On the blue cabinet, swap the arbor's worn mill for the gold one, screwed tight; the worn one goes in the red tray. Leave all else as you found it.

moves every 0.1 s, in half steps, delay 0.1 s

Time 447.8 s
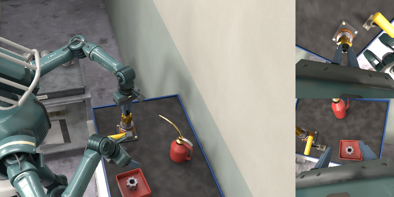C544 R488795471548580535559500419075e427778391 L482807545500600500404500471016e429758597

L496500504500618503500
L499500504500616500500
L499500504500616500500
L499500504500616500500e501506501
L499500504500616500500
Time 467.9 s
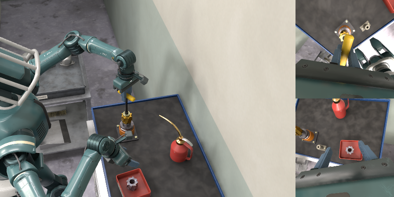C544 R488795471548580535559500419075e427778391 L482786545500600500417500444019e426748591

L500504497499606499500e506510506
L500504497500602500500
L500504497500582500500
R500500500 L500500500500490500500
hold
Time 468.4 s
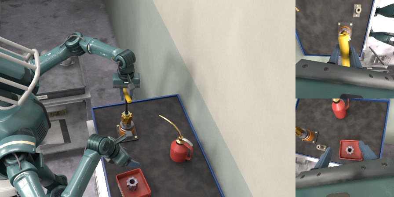C544 R488795471548580535559500419075e427778391 L482786545501600500401501486024e427750592

hold
hold
hold
L500500500500494500500
L500500500500484500500
L500500500500480500500
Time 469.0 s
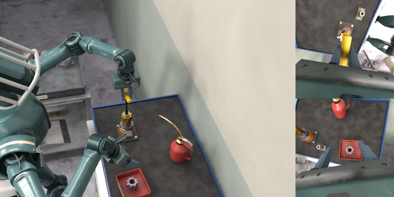C544 R488794471548580535559500419075e427778391 L482786545500600500405501470020e427749592

L500498500500480500500
L500486500500486500500
L500474497500492500500
L497470486500482500500
L491476472500462500500
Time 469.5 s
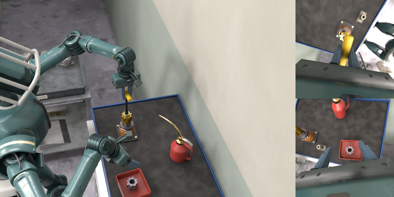C544 R488794471548580535559500419075e427778391 L482781543500600500411500455019e426747590

L486486454500438500500
L483498442500422500500
L481514437500414500500
L479532435500412500500e499488469
L481552437500414500500
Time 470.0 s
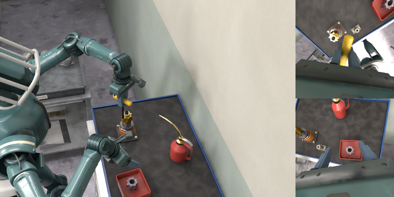C544 R488795471548580535559500419075e427778391 L477785527500600500462500407019e426743582

L481568440500416500500
L481576445500422500500
L485572452500432500500
L490558468500454500500
L493546482500474500500
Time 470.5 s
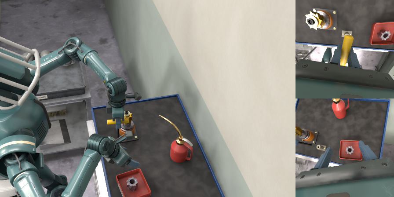C544 R488795471548580535559500419075e427778391 L474801516500600501516500401019e429746576

L496538493500488500500
L500532497
L501518499
L500506500500500500500
hold
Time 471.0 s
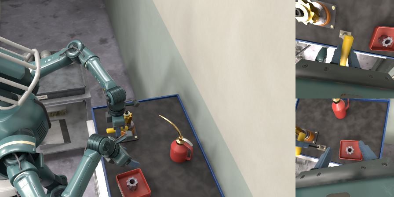C544 R488794471548580535559500419075e427778391 L473808515500600500522500402019e430748575

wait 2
L503502500
L506506500
L504510499
L501510499
L500510500
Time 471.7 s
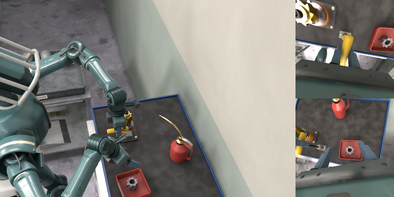C544 R488795471548580535559500419075e427778391 L474809515500600500522500402019e430749575

L500512500
L500512500
L500510500
L500510500
L500512500
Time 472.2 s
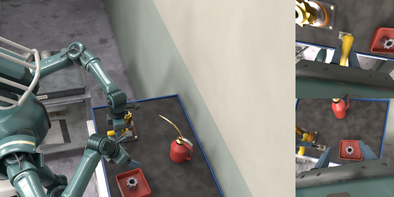C544 R488795471548580535559500419075e427778391 L474812515500600500522500402019e431750575

L500512500
L500510500
L500510500
L500512500
L500512500
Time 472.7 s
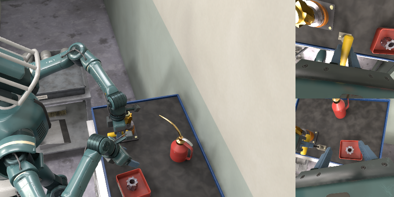C544 R488795471548580535559500419075e427778391 L474815515500600500522500402019e432752575

L500510500
L499510501
L499510501
L500510500
L500510500
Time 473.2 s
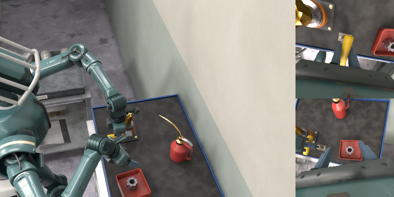C544 R488795471548580535559500419075e427778391 L474818515500600500521500402019e432753576

L500510500
L500510500
hold
L500500500
hold
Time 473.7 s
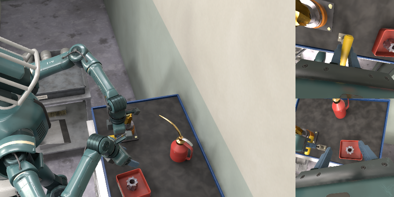C544 R488794471548580535559500419075e427778391 L474819515500600500522500402019e432753576

hold
hold
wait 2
L500500500500500500510
hold
hold
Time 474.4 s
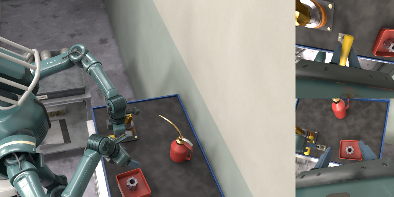C544 R488794471548580535559500419075e427778391 L474819515500600500522500402029e432753576

hold
L500500500500500500516
L500490500
L500474500
L501456499
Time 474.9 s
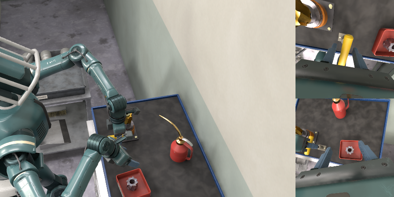C544 R488795471548580535559500419075e427778391 L474816515500600500522500402045e432752576

L501440499500498500515
L494432503497500494500
L485430507493500487500
L473438513488500478500
L468450516485500472500
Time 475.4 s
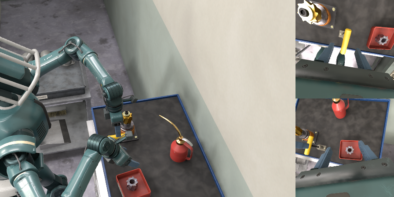C544 R488795471548580535559500419075e427778391 L470799516512599495521492403060e426743582

L465462516484500471500
L465464516484500471500
L472470515488500475500
L480478509491500483500
L490490504496500493500
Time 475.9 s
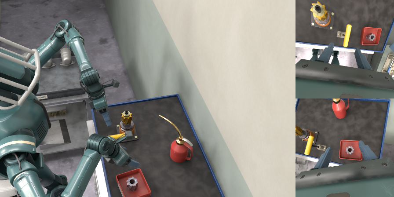C544 R488794471548580535559500419075e427778391 L463791520533593484518477404060e416735597

hold
L500500500500500500500
hold
hold
hold
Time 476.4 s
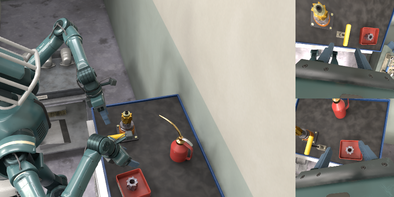C544 R488794471548580535559500419075e427778391 L463791520534593484518477404060e415735598

hold
hold
hold
hold
hold
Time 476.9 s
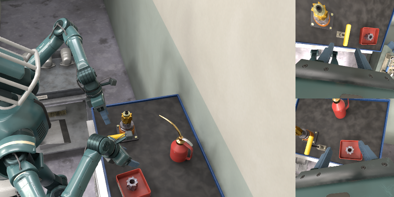C544 R488794471548580535559500419075e427778391 L463791520533593484518477404060e415735597

done
